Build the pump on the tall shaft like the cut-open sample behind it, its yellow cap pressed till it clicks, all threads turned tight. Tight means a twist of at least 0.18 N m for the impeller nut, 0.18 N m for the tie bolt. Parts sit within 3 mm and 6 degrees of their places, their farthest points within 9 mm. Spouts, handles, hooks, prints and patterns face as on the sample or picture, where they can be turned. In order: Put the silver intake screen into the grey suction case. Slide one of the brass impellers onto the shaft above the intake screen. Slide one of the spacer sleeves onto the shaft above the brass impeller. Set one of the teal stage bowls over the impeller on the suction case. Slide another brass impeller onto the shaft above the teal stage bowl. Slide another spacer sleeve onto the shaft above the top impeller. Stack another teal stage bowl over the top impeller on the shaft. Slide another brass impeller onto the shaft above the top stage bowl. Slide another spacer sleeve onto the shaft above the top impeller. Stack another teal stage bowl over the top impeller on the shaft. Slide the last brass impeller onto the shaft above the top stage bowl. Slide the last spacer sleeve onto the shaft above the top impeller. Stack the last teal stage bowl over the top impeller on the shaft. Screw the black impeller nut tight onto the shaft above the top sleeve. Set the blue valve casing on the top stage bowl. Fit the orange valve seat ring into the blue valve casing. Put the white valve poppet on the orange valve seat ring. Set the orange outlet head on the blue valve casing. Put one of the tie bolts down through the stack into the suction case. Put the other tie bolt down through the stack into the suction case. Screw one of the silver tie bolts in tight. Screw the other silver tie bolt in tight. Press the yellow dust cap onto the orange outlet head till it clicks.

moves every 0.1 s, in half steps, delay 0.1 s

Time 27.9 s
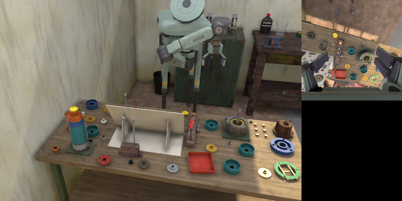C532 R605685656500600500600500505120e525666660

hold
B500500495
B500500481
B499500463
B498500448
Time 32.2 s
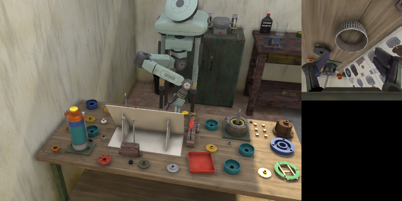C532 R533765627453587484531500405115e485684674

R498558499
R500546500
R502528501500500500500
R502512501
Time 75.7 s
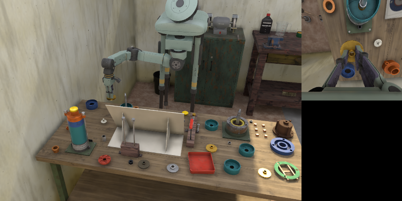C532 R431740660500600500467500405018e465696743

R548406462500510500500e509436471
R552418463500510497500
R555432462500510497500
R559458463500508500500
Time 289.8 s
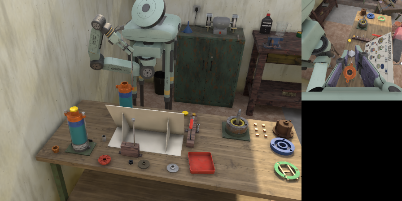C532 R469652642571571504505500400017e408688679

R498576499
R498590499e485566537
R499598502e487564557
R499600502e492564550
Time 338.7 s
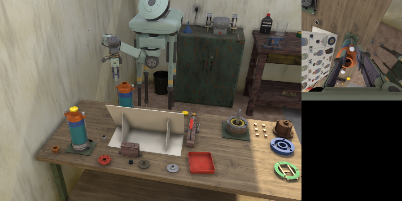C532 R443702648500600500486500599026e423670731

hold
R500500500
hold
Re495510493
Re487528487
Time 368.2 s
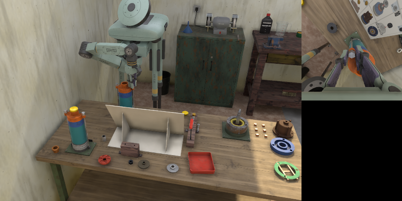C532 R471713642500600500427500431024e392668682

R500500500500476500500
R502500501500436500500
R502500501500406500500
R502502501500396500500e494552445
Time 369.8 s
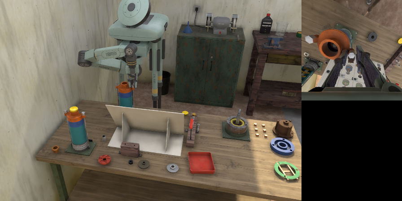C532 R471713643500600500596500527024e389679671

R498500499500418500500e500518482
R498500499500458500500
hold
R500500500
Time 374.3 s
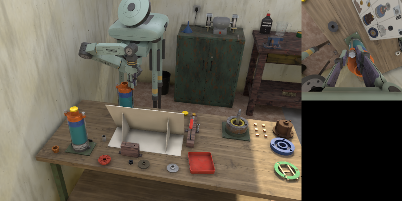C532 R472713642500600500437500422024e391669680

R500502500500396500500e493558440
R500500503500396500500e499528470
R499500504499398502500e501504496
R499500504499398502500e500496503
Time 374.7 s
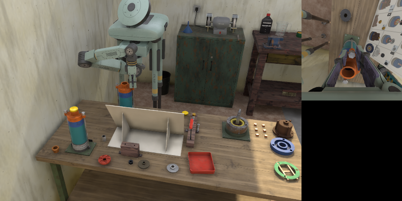C532 R472713642501600500510500400024e390680669

R499500502500396500500e501496506
R499500502500394500500e501496506
R499500502500396500500e499498504
R499500502500396500500e499498504
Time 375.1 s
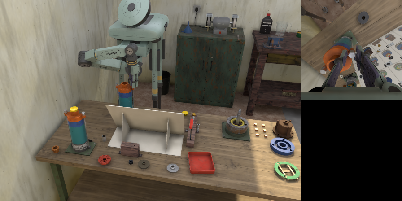C532 R471713643500600500577500436024e390679670

R497502500500396500500e498508496
R497500500500396500500e498510493
R497500500500394500500e500506497
R497500500500396500500e500500503
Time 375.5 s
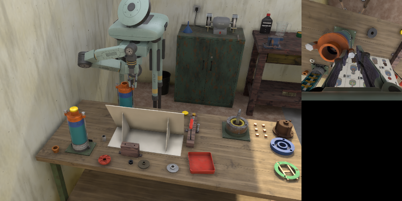C532 R471713643500600500600500510024e389681670

R498500499500398500500e500500500
R498500499500418500500e500512487
R498500499500460500500
hold
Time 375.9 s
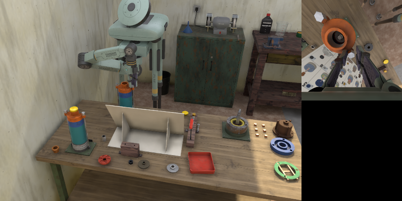C532 R470713643500600500572500569024e389683668

hold
R500500500499502502483
hold
R500500500500500500500
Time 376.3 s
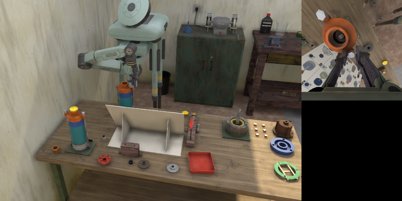C532 R470713643500600500573500569021e389682668

hold
hold
hold
hold
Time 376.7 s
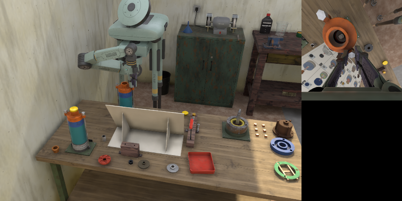C532 R470713643500600500573500569018e389682668

hold
R502500501500520500500
R503500503500558500500e501458543
R503500503500584500500
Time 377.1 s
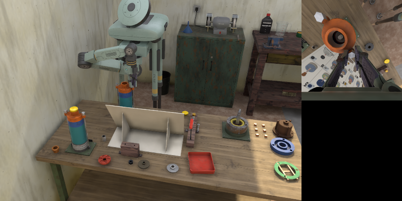C532 R470713643500600500580500560017e389681669

R503500503500594500500e512432570
R503500503501594498500e512450551
R504500501500596500500e506474524
R504500501500594500500e504488508
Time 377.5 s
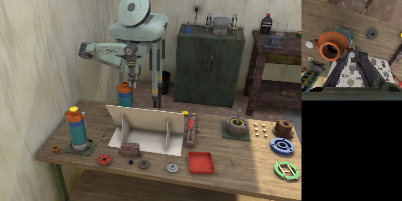C532 R471713643500600500599500488017e391669681

R504500501500596500500e499502494
R503500500500574500500e496512486
R502500501501540498500
hold
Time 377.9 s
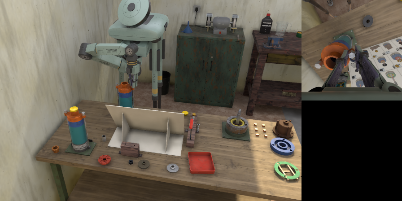C532 R471713643499600500583501444019e391670680

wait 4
R498502499
hold
hold
R498502499499506502510
R498502499499506502507
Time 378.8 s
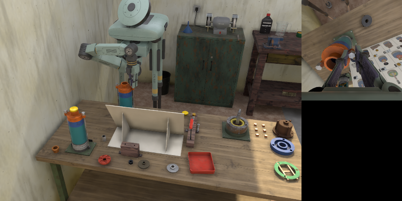C532 R471713643500600501582500442019e391670680

hold
hold
hold
hold
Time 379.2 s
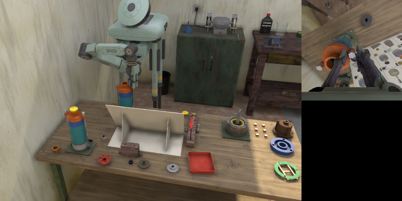C532 R471714643500600500580500440026e391669680

R499472502501500498500
R499446502504502495500
R509448502507502495500
R523466504507502495500
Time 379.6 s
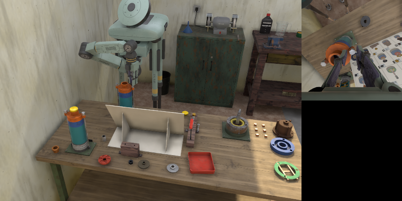C532 R471706643502600502580500440026e391669681

R541490503507504495500e517486467
R556508505508502494534e518504434
R576526506508500494500e524524395
R596540507508500494500e540532374
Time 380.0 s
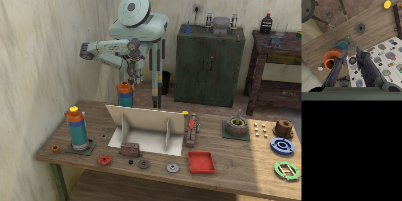C532 R481705644506600508579500438028e395666673

R599550509508496494500e553534377
R598558511508492494500e560536384
R592562511505488494500e568546387
R589566512504482495500e575538401
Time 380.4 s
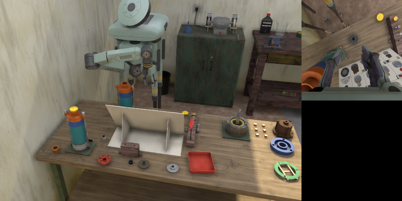C532 R505718647509599514582501443060e411676640

R588572510501472496500
R585574511498466499500
R580572510497466500500
R576568509496470499500
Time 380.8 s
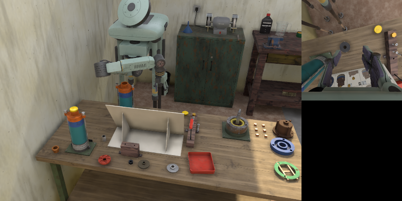C532 R523734650505598517593502463060e431679624

R576572509493472499500
R579572508490472500500
R582574508487468500500
R582574508484468500500
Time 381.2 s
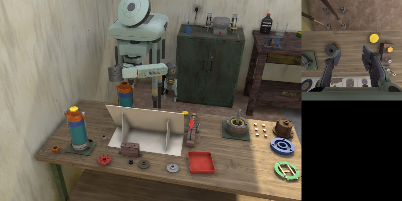C532 R538747652501599513598501481060e448681617

R582570508486472498500
R577564507488478498500
R569554505490484500500
R560544503493488499500
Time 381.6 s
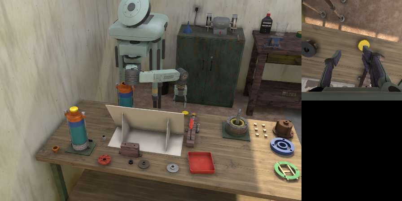C532 R555762654499600504600501500060e473685613

R550534502494492498500
R540526502
R523512501497498497500
hold
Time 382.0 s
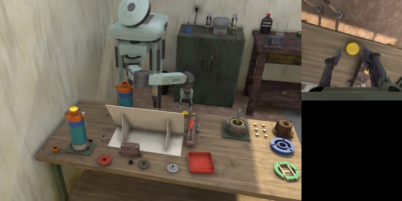C532 R565769655499600500600501505060e487689614

hold
hold
R500514497
R500528497
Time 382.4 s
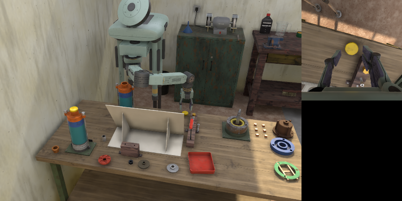C532 R565769655500600500600500505060e487689614

R500534500
R500532500
R498526499
R500516500
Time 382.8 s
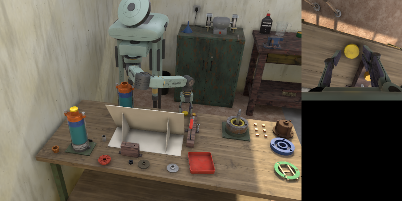C532 R565776655500600500600500505060e488692613

R500508500
hold
R500500500
R500500500500500500474
hold
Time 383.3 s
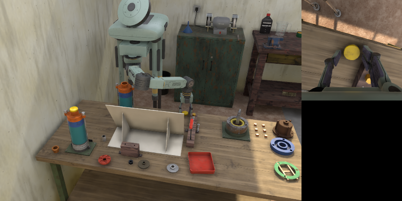C532 R565778655500600500600500505060e488693613

hold
hold
hold
hold
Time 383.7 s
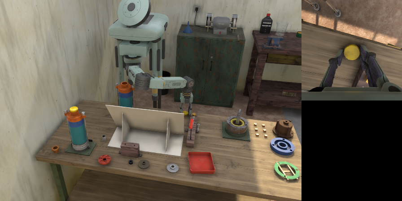C532 R565778655500600500600500505044e488693613

hold
hold
hold
hold
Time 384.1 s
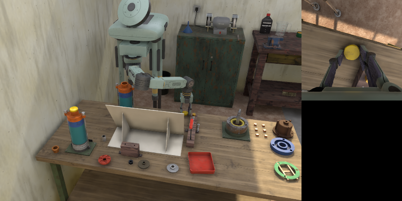C532 R565778655500600500600500505044e489693613

Re500486503
Re508460512
Re513442519
Re515438523
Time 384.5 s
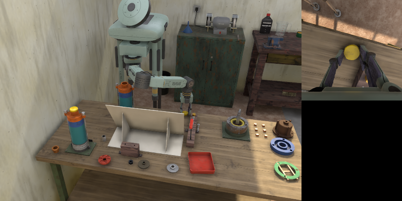C532 R565778655500600500600500505043e489689614

Re516444524
Re510456519
hold
hold
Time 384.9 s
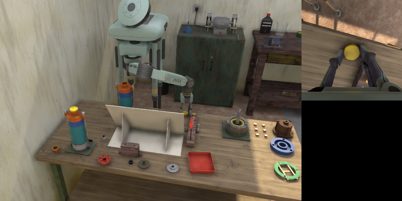C532 R565778655500600500600500505043e492677619

R496480499e487506494
R488460498502502501500e469512487
R468446497e444522480
R450438498500504500500e427534476
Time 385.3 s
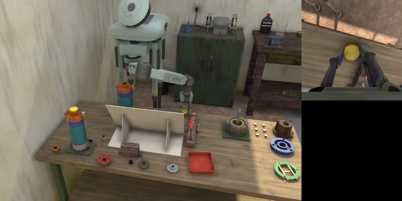C532 R564773655500600500600500504043e489678618

R434430498500504500500e413530480
R426428496500504500500e411514491
R420426496500506503500e409492503
R416424498500506503500e408496507
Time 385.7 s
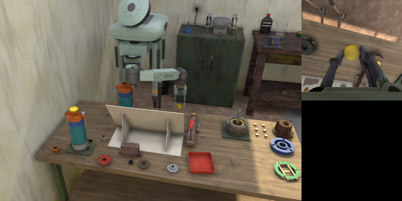C532 R549757654501600500600499501043e466682614

R416426498500506503500e408510507
R414426497502508501500
R417428496502508501500
R414426497500506503500
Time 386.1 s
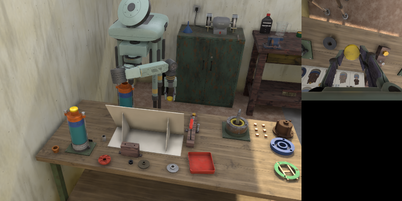C532 R533742653501600500600499496043e450683616

R414428497500506503500
R414430497500506503500e409484550
R413428495500506503500e411486556
R414430497500506503500e420498553
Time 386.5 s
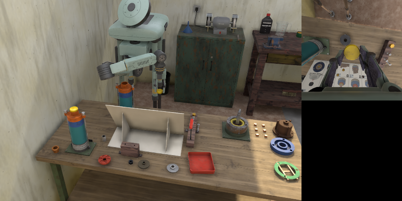C532 R515727652501600500600499492043e429680625

R412430497502508501500e421506557
R410432496503508503500e419490576
R410436493502506504500e416478594
R409442494500506503500e423482602
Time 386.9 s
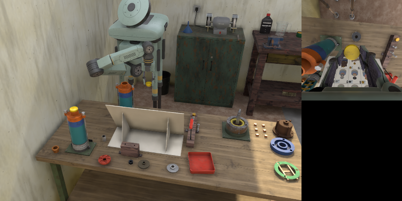C532 R496712650501600500599499486043e410680638

R405452492502506501500e428488612
R405464489502506501500e435486625
R409480487499506502500e445486631
R414496488499504502500e459492627
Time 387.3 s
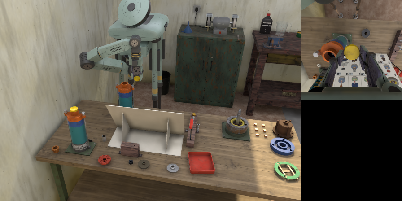C532 R476701648501600501598499482043e394677662

R422510487502504501500e471496613
R436518489e483498592
R465512495499502502500e493498552
R488504498e497498519
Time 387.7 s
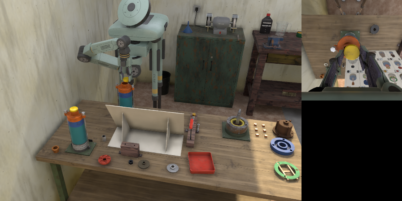C532 R459702645501600501598500479043e387676686

hold
hold
R498510496
R497518495
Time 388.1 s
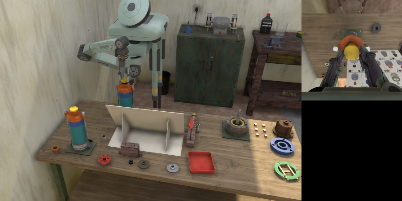C532 R457703645500600500598500479043e386676689

R498520496
R500518500
R500518500
R500522500
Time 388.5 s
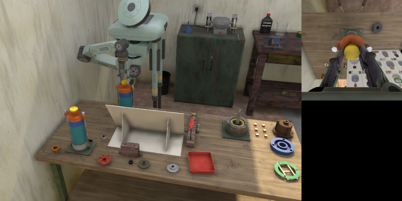C532 R457707644500600500598500479043e385678688

R500530500e498504512
R500538500e499500520
R500538500e498506514
hold
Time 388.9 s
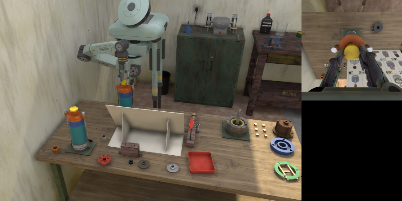C532 R457707645500600500598500479043e385677690

hold
hold
R500528500
R500518500
R500506500
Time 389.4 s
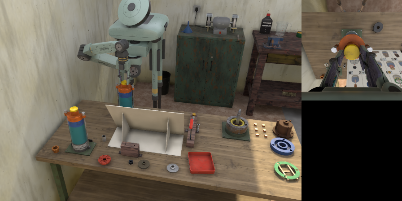C532 R457707645500600500598500479043e386677691

R500498500
R500496500
hold
hold
R500496500500500500513
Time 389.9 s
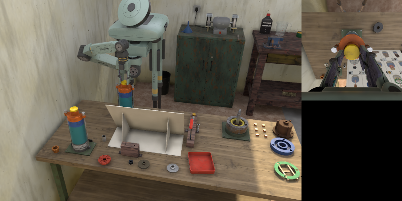C532 R457707644500600500598500479043e386677691

hold
hold
hold
hold
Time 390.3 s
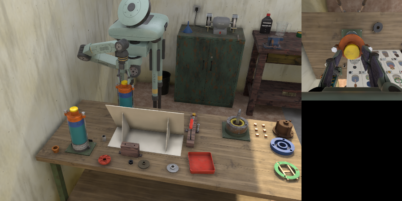C532 R457707644500600500598500479057e386677691

hold
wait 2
R501480506
R504460517e508478509
R513454547e508476528
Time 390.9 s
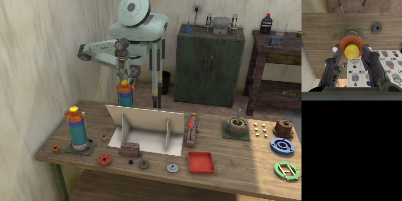C532 R457704645500600500598500479057e386676691

R518460575500500500540e508480540
R515470572500500500540e506488536
R512478554503500500540e504490527
R507490529503500500540
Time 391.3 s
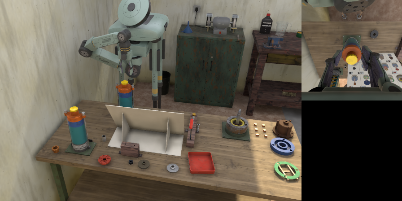C532 R460696659500600499598500479057e388672698

R502498510503500500540
R499500502503500500540
R498500499500500500540
R501500498500500500535
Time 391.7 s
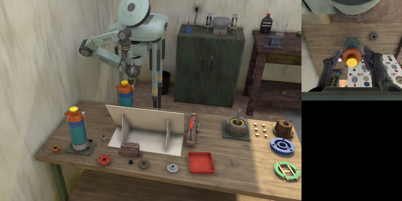C532 R461695662500600501598500479069e388671699

hold
hold
hold
hold
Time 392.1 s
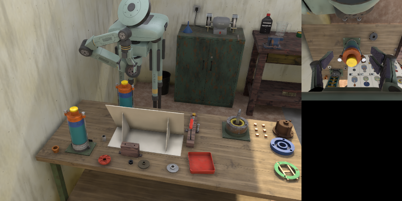C532 R461695661500600501598500479100e388671699

hold
hold
hold
hold
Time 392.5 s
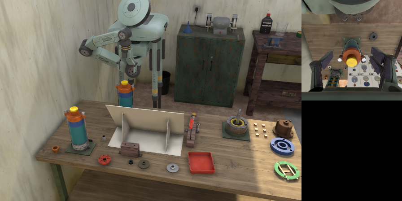C532 R461695661500600501598500479100e388671699

hold
hold
hold
hold
